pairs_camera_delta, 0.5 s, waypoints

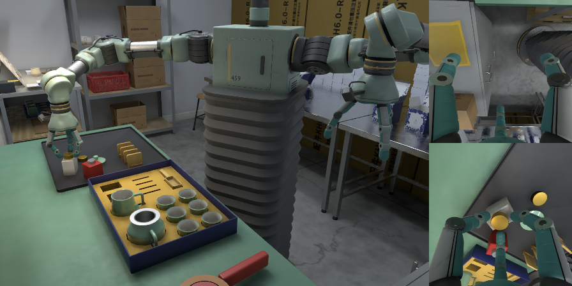R -513 32 1172, 0 93 38, 76 -25 61, 42, tips 0 -29 147, 25 14 147, -25 14 147. L 342 -9 755, 0 93 38, -88 -18 43, 142, tips 0 82 147, 71 -41 147, -71 -41 147. Base. Camera 1456, 0 -93 -38

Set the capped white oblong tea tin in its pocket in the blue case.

R: position x=+0 y=+4 z=+2 rotation rx=+0.0 ry=+0.3 rz=+0.2 grip=-10 thumb thumb_x=+0 thumb_y=+6 thumb_z=+0 index index_x=-4 index_y=-3 index_z=+0 middle middle_x=+4 middle_y=-3 middle_z=+0 | L: position x=+0 y=+1 z=-1 | base forward=+1 left=+0 turn_left=+0.0
